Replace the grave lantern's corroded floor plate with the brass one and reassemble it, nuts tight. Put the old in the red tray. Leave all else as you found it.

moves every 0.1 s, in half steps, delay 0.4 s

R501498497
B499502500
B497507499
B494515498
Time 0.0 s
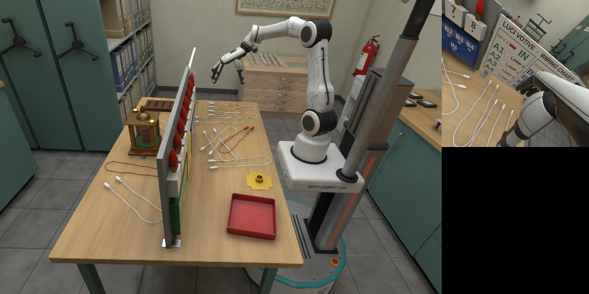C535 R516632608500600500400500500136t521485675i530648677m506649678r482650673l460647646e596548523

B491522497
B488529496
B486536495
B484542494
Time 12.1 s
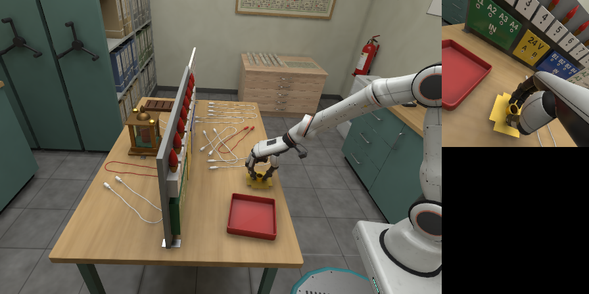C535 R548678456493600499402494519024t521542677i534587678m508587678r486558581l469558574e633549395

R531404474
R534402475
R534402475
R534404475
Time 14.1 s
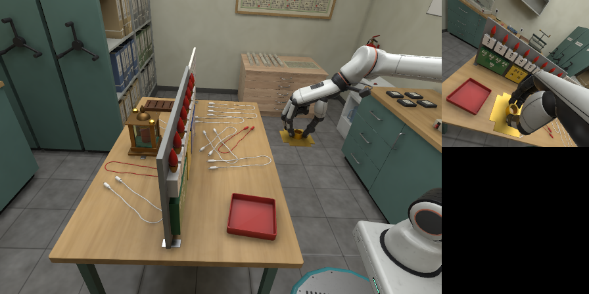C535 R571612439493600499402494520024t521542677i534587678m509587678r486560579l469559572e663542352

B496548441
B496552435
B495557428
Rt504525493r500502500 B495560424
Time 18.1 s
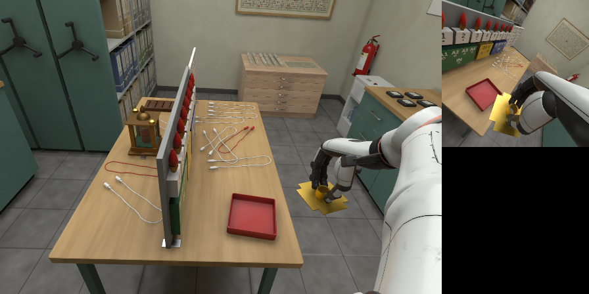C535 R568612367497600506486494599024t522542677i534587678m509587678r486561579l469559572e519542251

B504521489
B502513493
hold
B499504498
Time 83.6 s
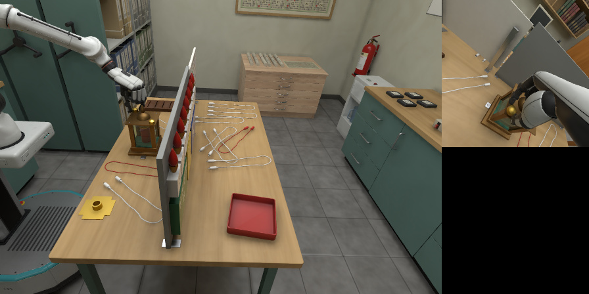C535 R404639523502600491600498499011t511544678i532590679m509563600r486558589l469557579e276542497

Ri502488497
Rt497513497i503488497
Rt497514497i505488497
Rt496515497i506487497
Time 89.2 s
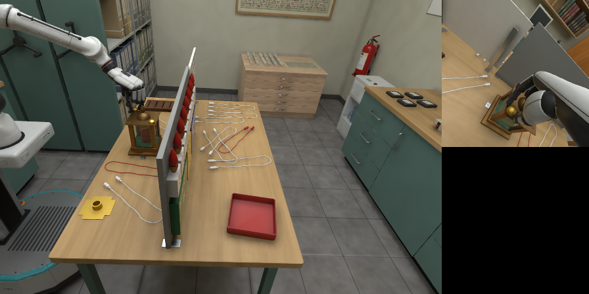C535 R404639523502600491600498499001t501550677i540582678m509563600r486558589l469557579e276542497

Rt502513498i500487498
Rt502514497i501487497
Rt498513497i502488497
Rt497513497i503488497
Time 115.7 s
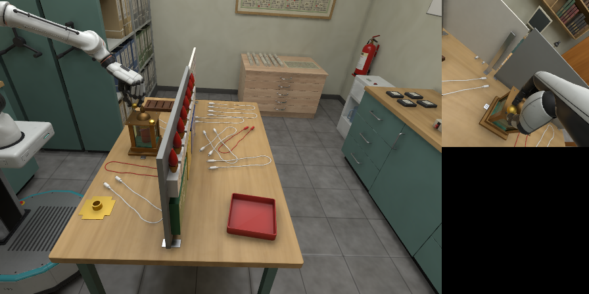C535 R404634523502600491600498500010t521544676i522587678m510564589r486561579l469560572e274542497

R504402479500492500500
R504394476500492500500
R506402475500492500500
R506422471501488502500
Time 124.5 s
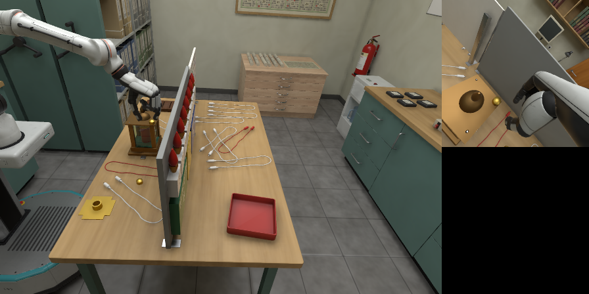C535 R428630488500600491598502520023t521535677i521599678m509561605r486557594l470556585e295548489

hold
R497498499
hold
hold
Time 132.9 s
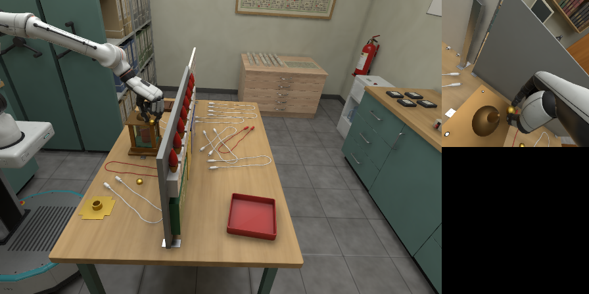C535 R429639498498600491600502500009t520545677i523586678m509563598r486558587l470558579e297549494

Rt500518497i502483495
Rt502517498i499483496
Rt496502500i503498500
Rt495499500i504502500
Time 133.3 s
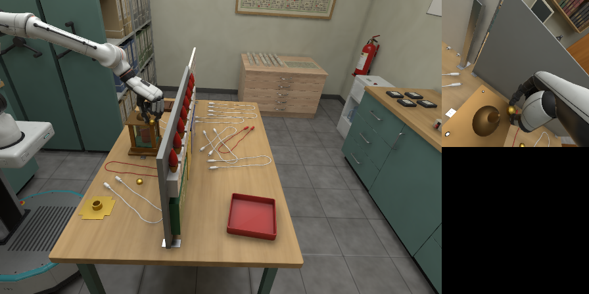C535 R429639498498600491600502500004t511548676i533584678m508563599r486558588l469558579e297549494

Rt496497500i504503500
Rt501493500i499506500
Rt510490500i491510500
Rt517490500i484510500
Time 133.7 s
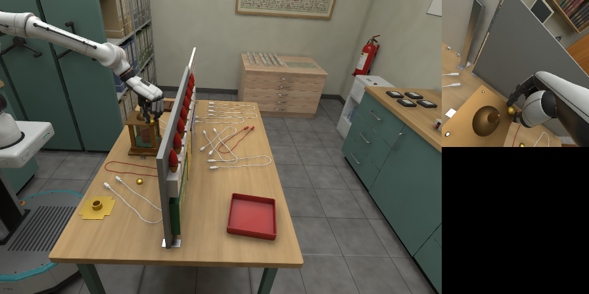C535 R429639498498600491600502500000t505552677i538580678m508563599r486558588l469558579e297549494

Rt517494500i484506500
Rt511501500i491498500
Rt505510498i498490498
Rt502516497i502484497
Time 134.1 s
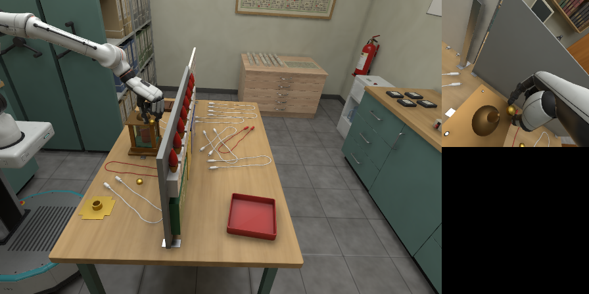C535 R429639498498600491600502500010t509544677i534588678m508563599r486558588l469558579e297549494

Rt498515496i502484496
Rt497514496
Rt496514497i503485496
Rt496515496i504484495
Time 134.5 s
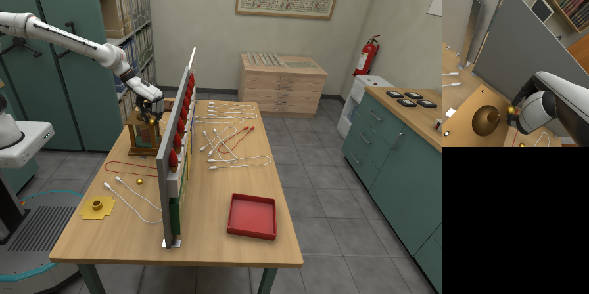C535 R429639498498600491600502500011t523544676i523588678m508563599r486558588l469558579e297549494

Rt496516496i506484495
Rt496518496i505484495
Rt497519497i505483495
Rt499519498i503483496
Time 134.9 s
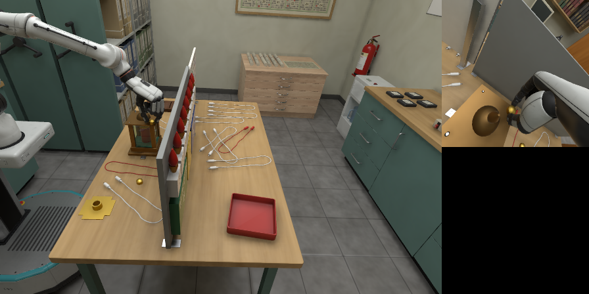C535 R429639498498600491600502500009t519544677i524586678m508563599r486558588l469558579e297549494

Rt501519498i501483496
Rt496503500i504497500
Rt495500500i504500500
Rt495498499i505502499
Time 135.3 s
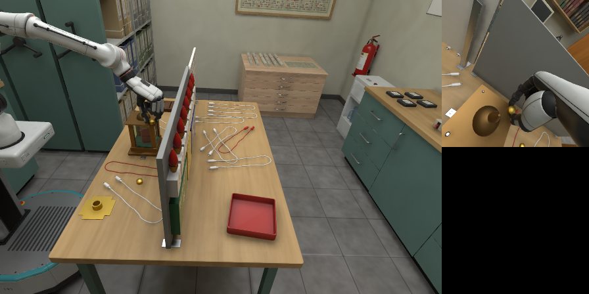C535 R429639498498600491600502500004t510548677i533583678m508563599r486558588l469558579e297549494

Rt499496500i501504500
Rt506492500i494508500
Rt515490500i486510501
Rt519492500i483508500
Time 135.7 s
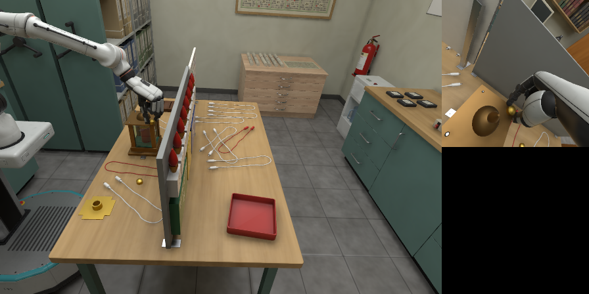C535 R429639498498600491600502500000t504551677i540580678m508563599r486558588l469558579e297549494

Rt514498499i488502500
Rt507506499i495494499
Rt502514497i500486497
Rt501516497i502483496
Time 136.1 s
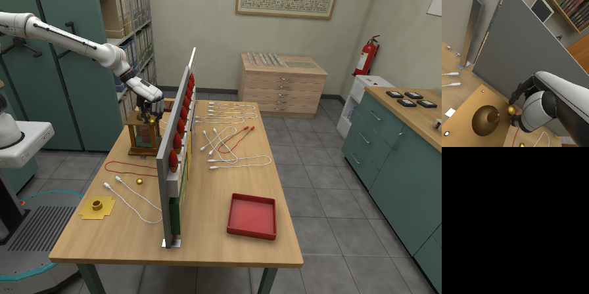C535 R429639498498600491600502500013t513542677i531589679m508563599r486558588l469558579e297549494

Rt497514497
Rt497514497i503485496
Rt496515496i504485495
Rt495516496i505484495
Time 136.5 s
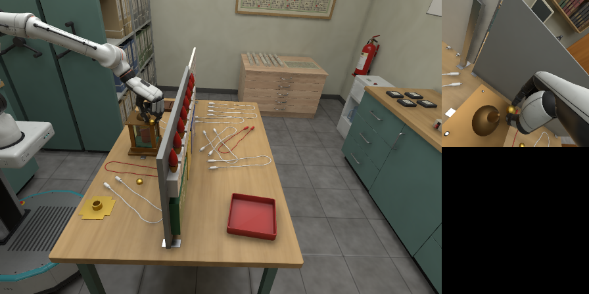C535 R429639498498600491600502500010t523544676i522587678m508563599r486558588l469558579e297549494

Rt496517496i506483495
Rt496518497i505483496
Rt498519497i504483495
Rt500519497i502483495
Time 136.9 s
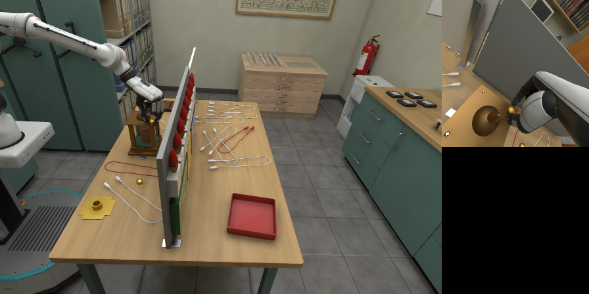C535 R429639498498600491600502500009t519545677i525587678m508563599r486558588l469558579e297549494

Rt502518497i499483495
Rt495502500i503499500
Rt495498500i504502500
Rt496497500i503504500
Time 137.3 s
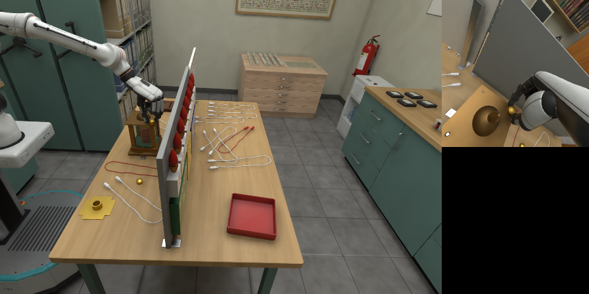C535 R429639498498600491600502500002t509549677i535582678m508563599r486558588l469558579e297549494

Rt503493500i498507500
Rt512491500i490510500
Rt518491500i483509500
Rt516495499i485504500
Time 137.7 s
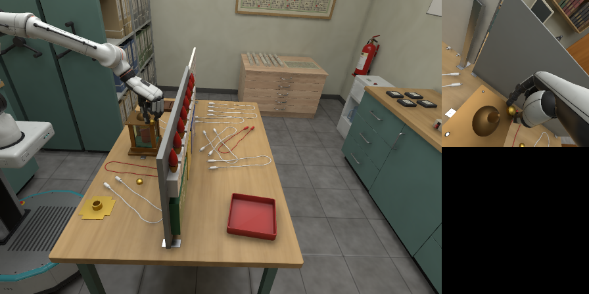C535 R429639498498600491600502500000t503551677i540580678m508563599r486558588l469558579e297549494

Rt510502499i492497500
Rt504511498i499489498
Rt502516497i502483496
Rt497515497i502484496
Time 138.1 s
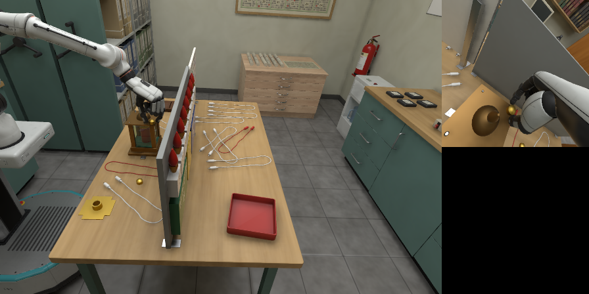C535 R429639498498600491600502500015t517541677i527591678m508563599r486558588l469558579e297549494

hold
Rt496514497i503485496
Rt496515496i505484495
Rt495517496i506484495
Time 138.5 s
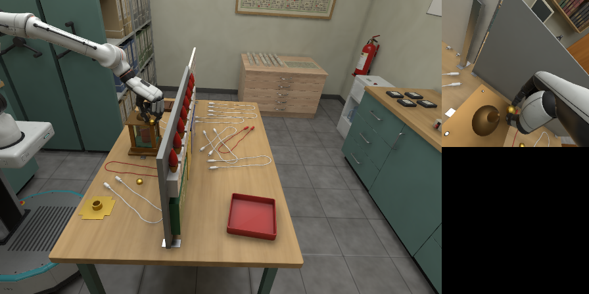C535 R429639498498600491600502500010t523544676i523587678m508563599r486558588l469558579e297549494

Rt496518496i506483495
Rt497519497i504483495
Rt499519497i502482495
Rt502518498i500483496
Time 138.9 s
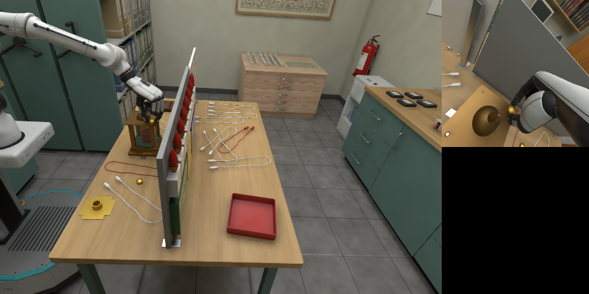C535 R429639498498600491600502500009t518545677i526586679m508563599r486558588l469558579e297549494

Rt496503500i504497500
Rt495500500i505501500
Rt495498500i504503500
Rt500495500i500505500
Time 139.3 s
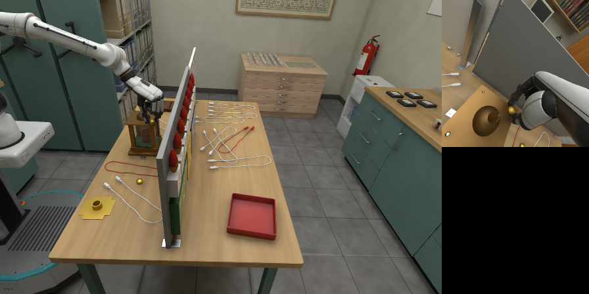C535 R429639498498600491600502500001t508550677i535581678m508563599r486558588l469558579e297549494

Rt508491500i492509500
Rt516490500i485510500
Rt518493500i483507500
Rt513499499i490500500
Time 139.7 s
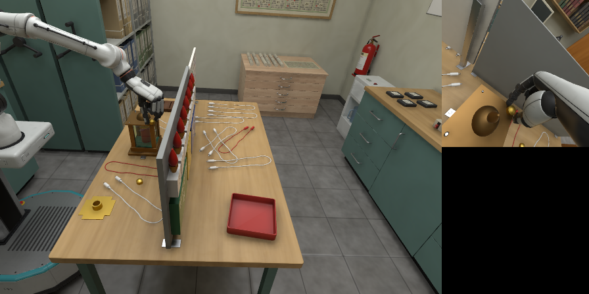C535 R429639498498600491600502500001t502550677i540580678m508563599r486558588l469558579e297549494

Rt507508498i497492499
Rt502515497i501485497
Rt501516497i502484496
Rt497514497i502485496
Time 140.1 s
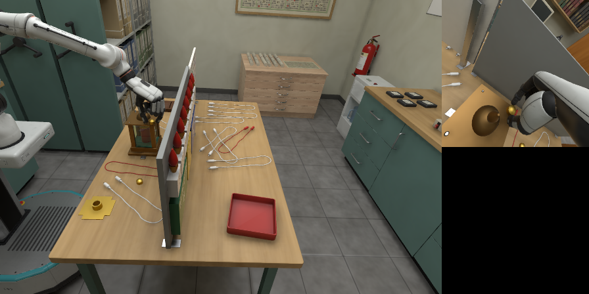C535 R429639498498600491600502500016t520540677i523591678m508563599r486558588l469558579e297549494

Rt496514497i503485496
Rt495515496i504484495
Rt496516496i506484495
Rt496517496i506484495
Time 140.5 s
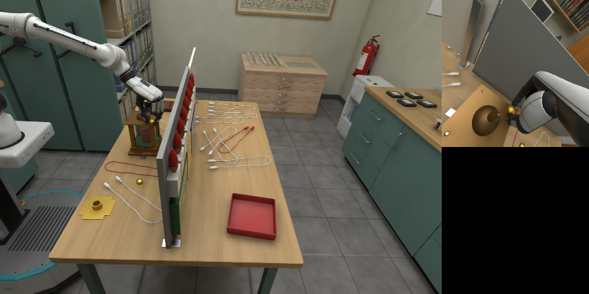C535 R429639498498600491600502500010t523544677i522587678m508563599r486558588l469558579e297549494

Rt497518497i505483495
Rt499519497i503483495
Rt500519498i501483496
Ri499484495
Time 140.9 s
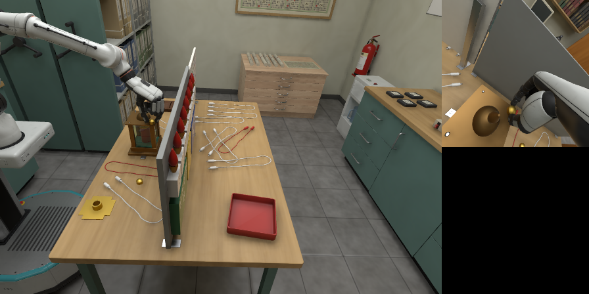C535 R429639498498600491600502500008t515545676i528586678m508563599r486558588l469558579e297549494

Rt496501500i504499500
Rt495498500i505502500
Rt497496500i503504500
Rt504492500i496508500
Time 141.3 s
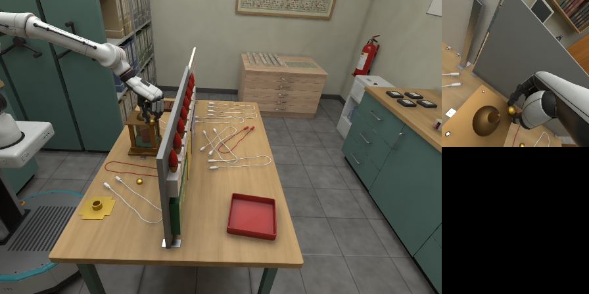C535 R429639498498600491600502500000t507551677i536580679m508563599r486558588l469558579e297549494

Rt514490499i488510500
Rt519491499i483509500
Rt515496499i486503500
Rt508504499i493495499
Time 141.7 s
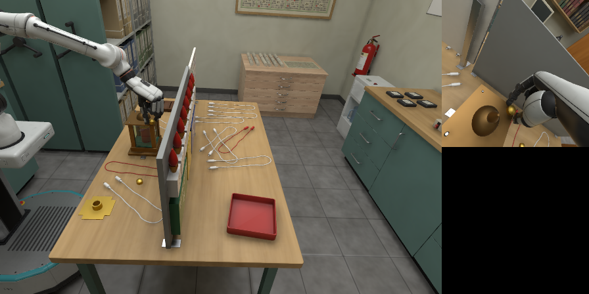C535 R429639498498600491600502500002t502549677i540581678m508563599r486558588l469558579e297549494

Rt503513498i500487498
Rt501517497i502483496
Rt497514497i502485496
Rt497514497i503485496
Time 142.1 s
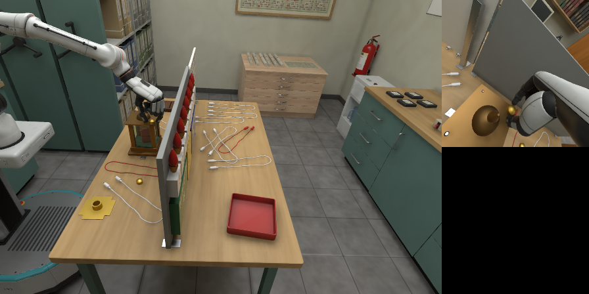C535 R429639498498600491600502500016t522540676i522591678m508563599r486558588l469558579e297549494

Rt496515497i504485496
Rt496516497i505484496
Rt496517496i505484495
Rt497518496i506483495
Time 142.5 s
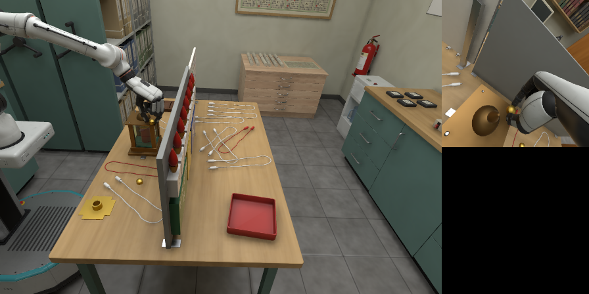C535 R429639498498600491600502500009t522544676i522587678m509563599r486558588l469558579e297549494

Rt498519497i504483495
Rt500519497i502483495
R499500498i499483495
Rt496503500i504498500
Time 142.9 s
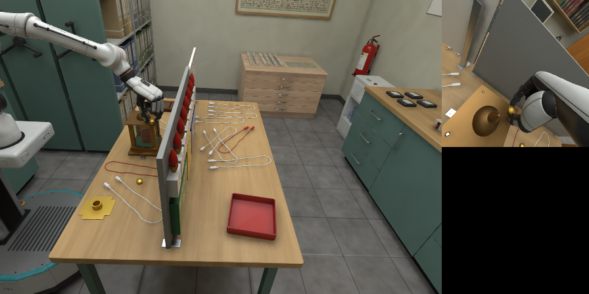C535 R429639498498600491600502500007t514546677i529585679m508563599r486558588l469558579e297549494

Rt495500500i505501500
Rt496498500i504503500
Rt501495500i499506500
Rt510491500i491510501
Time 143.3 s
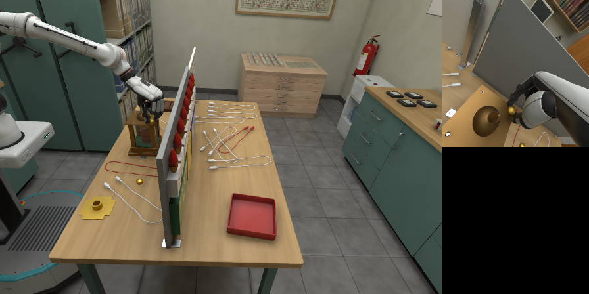C535 R429639498498600491600502500000t506551677i537579678m508563599r486558588l469558579e297549494

Rt517491500i484510501
Rt518493500i484506500
Rt511500499i490499499
Rt505509498i498490498
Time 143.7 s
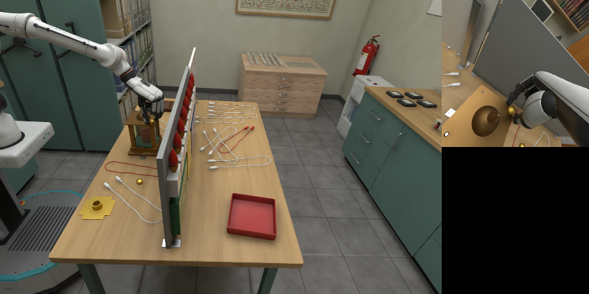C535 R429639498498600491600502500004t504548677i539583678m508563599r486558588l469558579e297549494

Rt501516497i501484497
Rt497515497i502484497
Rt497515497i502485496
Rt496515496i503485495
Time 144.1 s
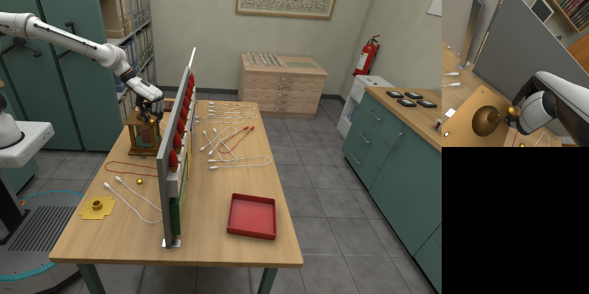C535 R429639498498600491600502500014t523541676i522590678m508563599r486558588l469558579e297549494

Rt496516496i505485495
Rt496517496i506485495
Rt496518496i506484495
Rt497519496i504484495
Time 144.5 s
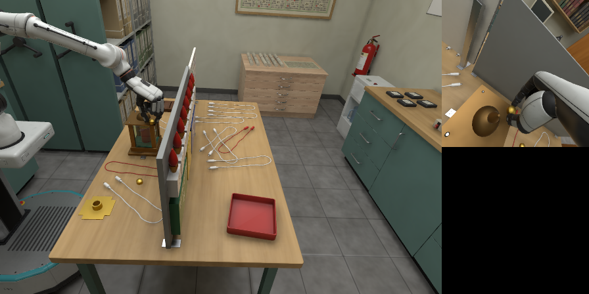C535 R429639498498600491600502500010t521544677i522586679m508563599r486558588l469558579e297549494

Rt499520497i503483496
Rt501520497i501483495
Rt495505500i504497500
Rt495502500i504501500
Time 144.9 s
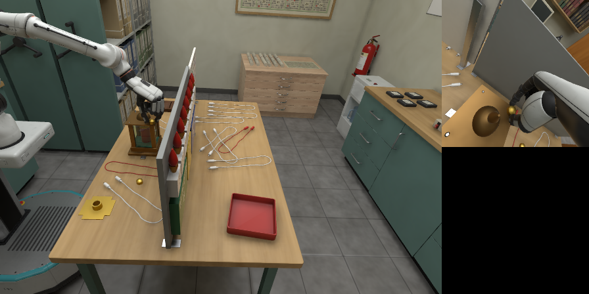C535 R429639498498600491600502500007t513546677i531584678m508563599r486558588l469558579e297549494

Rt495499500i505503500
Rt499497500i501504500
Rt506492499i494508500
Rt515490499i486510500
